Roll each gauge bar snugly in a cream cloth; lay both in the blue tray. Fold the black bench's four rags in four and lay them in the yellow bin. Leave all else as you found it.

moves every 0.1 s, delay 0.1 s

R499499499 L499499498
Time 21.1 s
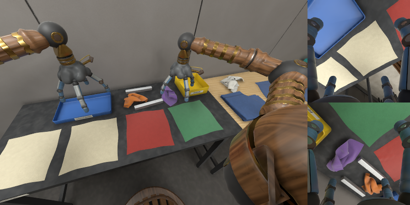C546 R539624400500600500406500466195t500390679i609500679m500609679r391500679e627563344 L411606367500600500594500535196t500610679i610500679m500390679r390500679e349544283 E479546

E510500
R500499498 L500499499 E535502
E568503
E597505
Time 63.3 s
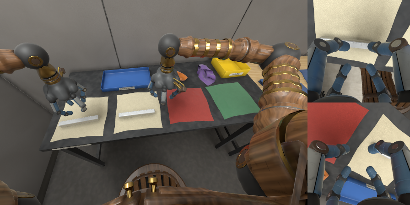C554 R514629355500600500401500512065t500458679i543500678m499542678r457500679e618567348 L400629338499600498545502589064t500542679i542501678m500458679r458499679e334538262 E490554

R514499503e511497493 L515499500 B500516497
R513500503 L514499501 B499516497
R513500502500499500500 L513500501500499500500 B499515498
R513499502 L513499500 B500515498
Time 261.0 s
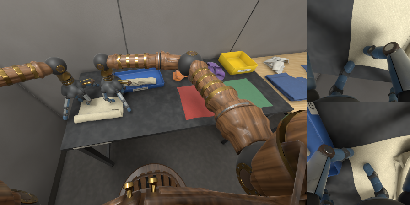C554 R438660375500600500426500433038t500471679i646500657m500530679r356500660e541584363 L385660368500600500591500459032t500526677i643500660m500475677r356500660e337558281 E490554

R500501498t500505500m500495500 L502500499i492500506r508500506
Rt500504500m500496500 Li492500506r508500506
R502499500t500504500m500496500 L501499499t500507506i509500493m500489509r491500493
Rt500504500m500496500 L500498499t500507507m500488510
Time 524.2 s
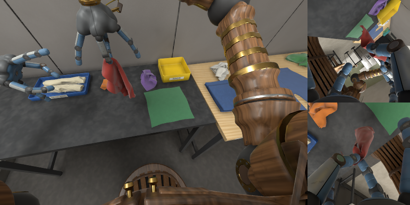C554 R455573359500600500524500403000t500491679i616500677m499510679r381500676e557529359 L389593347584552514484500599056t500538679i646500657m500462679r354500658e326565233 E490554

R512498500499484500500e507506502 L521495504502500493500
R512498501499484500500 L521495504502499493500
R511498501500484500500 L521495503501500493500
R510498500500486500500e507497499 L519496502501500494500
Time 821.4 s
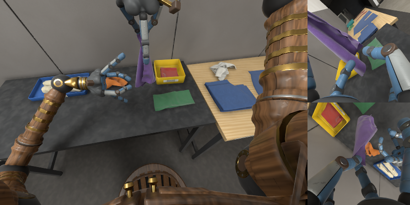C554 R489553367494594533401500484000t500497678i615500677m488506682r385500677e590523351 L468606357598514516516500401032t500526679i646500658m500474679r355500658e357639260 E490554

hold
hold
R501499499
hold
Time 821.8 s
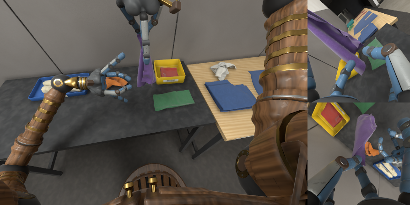C554 R489553367494594533401500484000t500497678i615500677m488505681r385500677e590523351 L468606357598514516516500401032t500526679i646500658m500474679r355500658e357638260 E490554

hold
hold
hold
hold
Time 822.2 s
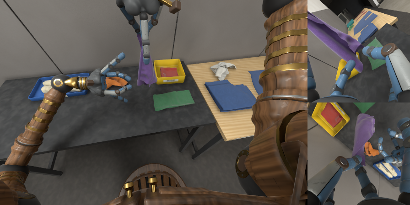C554 R489553367494594533401500484000t500497678i615500677m488505681r385500677e590523351 L468606357598514516516500401032t500526679i646500658m500474679r355500658e357638260 E490554

hold
hold
hold
hold
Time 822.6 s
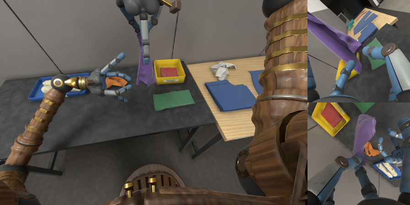C554 R489553367494594533401500484000t500497678i615500677m488505681r385500677e590523351 L468606357598514516516500401032t500526679i646500658m500474679r355500658e357638260 E490554

hold
hold
hold
hold
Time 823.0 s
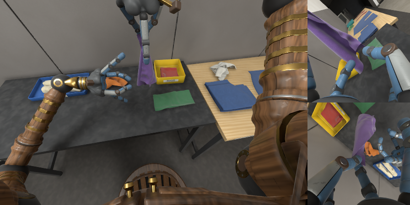C554 R489553367494594533401500484000t500497678i615500677m488505681r385500677e590523351 L468606357598514516516500401032t500526679i646500658m500474679r355500658e357638260 E490554

hold
hold
hold
hold
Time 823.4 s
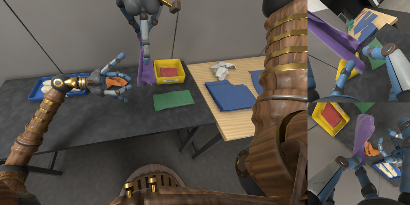C554 R489553367494594533401500484000t500497678i615500677m488505681r385500677e590523351 L468606357598514516516500401032t500526679i646500658m500474679r355500658e357638260 E490554

hold
hold
hold
hold
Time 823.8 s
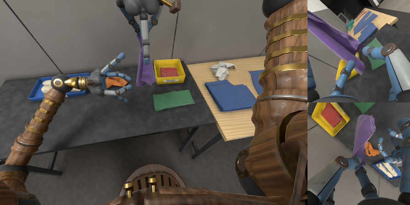C554 R489553367494594533401500484000t500497678i615500677m488505681r385500677e590523351 L468606357598514516516500401032t500526679i646500658m500474679r355500658e357638260 E490554

hold
hold
hold
hold
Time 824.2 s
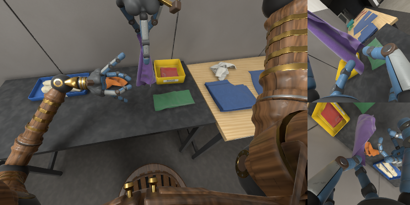C554 R489553367494594533401500484000t500497678i615500677m488505681r385500677e590523351 L468606357598514516516500401032t500526679i646500658m500474679r355500658e357638260 E490554

hold
hold
hold
hold
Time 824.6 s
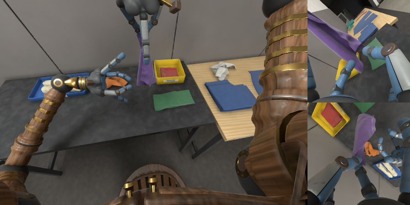C554 R489553367494594533401500484000t500497678i615500677m488505681r385500677e590523351 L468606357598514516516500401032t500526679i646500658m500474679r355500658e357638260 E490554

hold
hold
hold
hold
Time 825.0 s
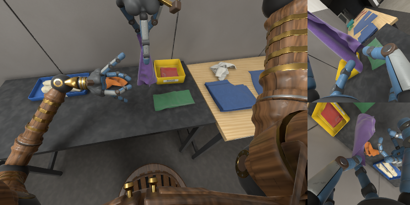C554 R489553367494594533401500484000t500497678i615500677m488505681r385500677e590523351 L468606357598514516516500401032t500526679i646500658m500474679r355500658e357638260 E490554

hold
hold
hold
hold
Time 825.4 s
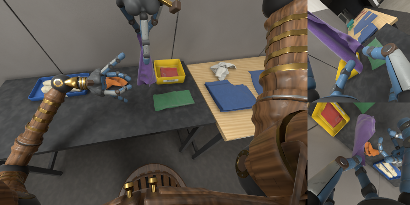C554 R489553367494594533401500484000t500497678i615500677m488505681r385500677e590523351 L468606357598514516516500401032t500526679i646500658m500474679r355500658e357638260 E490554

hold
hold
hold
hold
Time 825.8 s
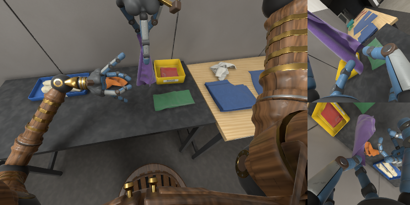C554 R489553367494594533401500484000t500497678i615500677m488505681r385500677e590523351 L468606357598514516516500401032t500526679i646500658m500474679r355500658e357638260 E490554

hold
hold
hold
hold
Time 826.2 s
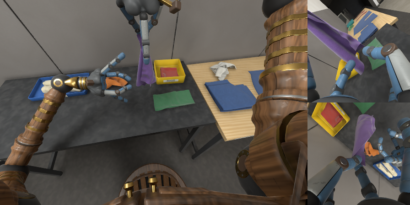C554 R489553367494594533401500484000t500497678i615500677m488505681r385500677e590523351 L468606357598514516516500401032t500526679i646500658m500474679r355500658e357638260 E490554

hold
hold
L504497499501498500500t500496500m500503500
L506495498501497500500t500494500m500505500
L508493498500496500500t500497500m500503500
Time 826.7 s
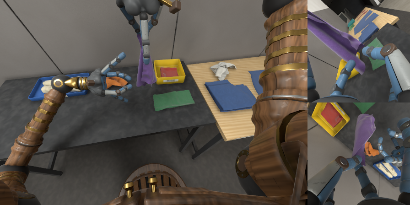C554 R489553367494594533401500484000t500497678i615500677m488505681r385500677e590523351 L469605356597514518518500402029t500524679i646500658m500475679r355500658e357639260 E490554

L510492498500494500500t500496498i499500501m500507497r501500501
L511491497500493500500t500499500i500500499m500502500r499500499
L512491497500493500500t500496498i499500501m500505497r501500501
L512490498500493500500t500493497i494500505m500509496r506500505
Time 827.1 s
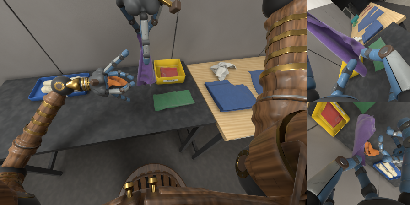C554 R489553367494594533401500484000t500497678i615500677m488505681r385500677e590523351 L473602356595514526527500404020t500520679i645500658m500481678r355500658e356638259 E490554

L513490498500493500500t500500501i501500499m500499501r499500500
L514492498500494499500t500503502
L514493499501496499500
L514495501501498500500
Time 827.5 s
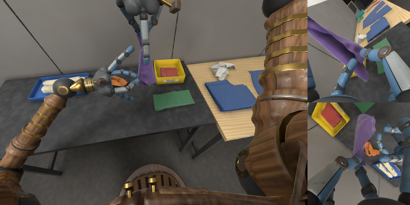C554 R489553367494594533401500484000t500497678i615500677m488505681r385500677e590523351 L478598356593514535535500406018t500519679i645500658m500481678r355500658e354635259 E490554

L514498503500499500500
L515500503
L514500503
L513500503
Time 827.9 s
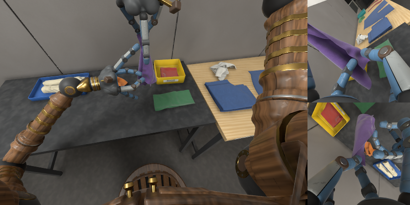C554 R489553367494594533401500484000t500497678i615500677m488505681r385500677e590523351 L485597358592514536536500407020t500520679i646500657m500480679r354500657e355634266 E490554

L510501502
L507501501
L505500500
hold
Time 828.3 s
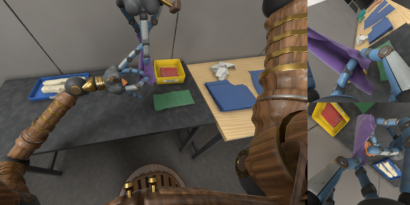C554 R489553367494594533401500484000t500497678i615500677m488505681r385500677e590523351 L488598359592514536536500407020t500520679i646500657m500480679r354500657e356634268 E490554

hold
hold
hold
hold
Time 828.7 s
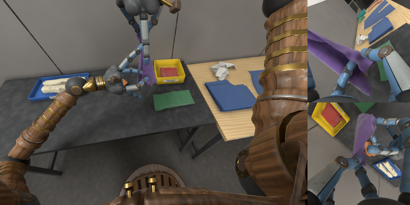C554 R489553367494594533401500484000t500497678i615500677m488505681r385500677e590523351 L488598359592514536537500407020t500520679i646500657m500480679r354500657e356634268 E490554

hold
hold
hold
hold
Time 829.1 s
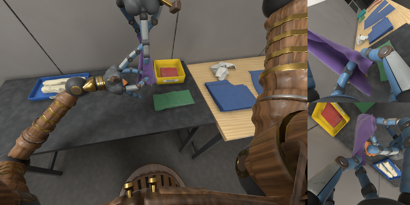C554 R489553367494594533401500484000t500497678i615500677m488505681r385500677e590523351 L488598359592514536537500407020t500520679i646500657m500480679r354500657e356634268 E490554

hold
hold
hold
hold
L501501499
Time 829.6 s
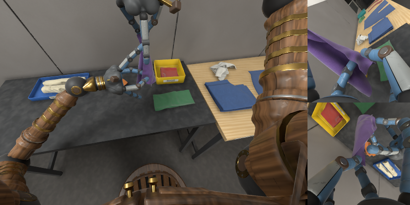C554 R489553367494594533401500484000t500497678i615500677m488505681r385500677e590523351 L488598359592514536537500407020t500520679i646500657m500480679r354500657e356634268 E490554

L500503499
L499504499
L499505499
L499506498
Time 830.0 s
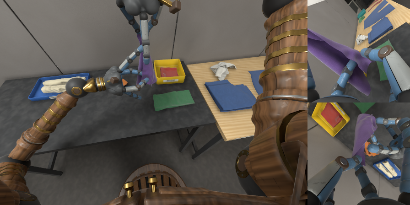C554 R489553367494594533401500484000t500497678i615500677m488505681r385500677e590523351 L488600359592514536537500407020t500520679i646500657m500480679r354500657e357635267 E490554

L499507498
L499507498
L499507499
L499506499
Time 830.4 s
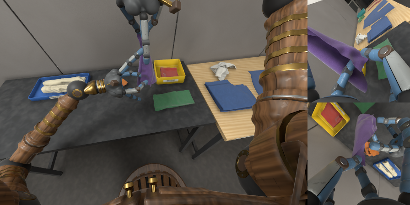C554 R489553367494594533401500484000t500497678i615500677m488505681r385500677e590523351 L487603359592513536537500407020t500520679i646500657m500480679r354500657e357637265 E490554

L499504498
L499503498
L500502499
hold
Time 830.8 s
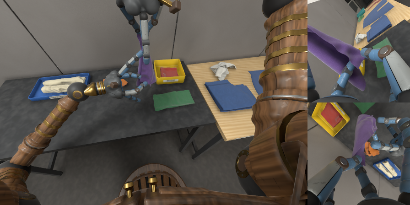C554 R489553367494594533401500484000t500497678i615500677m488505681r385500677e590523351 L486605359592513536537500407020t500520679i646500657m500480679r354500657e358638263 E490554

hold
hold
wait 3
Lt500495500m500505500
L500499500
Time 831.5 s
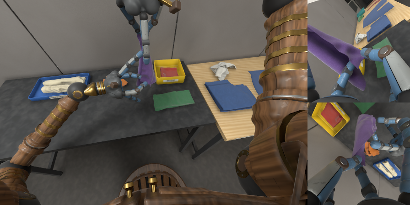C554 R489553367494594533401500484000t500497678i615500677m488505681r385500677e590523351 L486605359592514536537500407020t500520679i646500657m500480679r354500657e358638263 E490554

L500499501t500495500m500505500
Lt500495500m500506500
L500500500t500495500m500505500
L500500501t500495500m500506500
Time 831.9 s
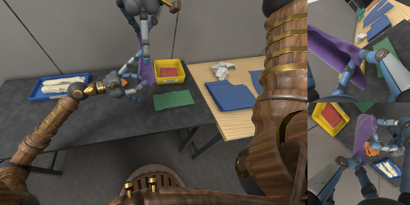C554 R489553367494594533401500484000t500497678i615500677m488505681r385500677e590523351 L486605359592514536537500407005t500512679i646500657m500488680r354500657e358638263 E490554

L500499501t500494500m500506500
L500499500t500494500m500507501
L500499500t500492500m500509500
L500499501t500491498m500510497
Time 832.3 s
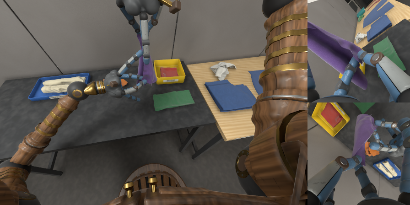C554 R489553367494594533401500484000t500497678i615500677m488505681r385500677e590523351 L486605360592514536537500407001t500509682i646500657m500489683r354500657e358638263 E490554

Lt500488493i496500504m500518492r504500504
Lt500483489i493500506m500525487r508500506
Lt500482489i492500506m500527486r508500506
Li492500506r508500506
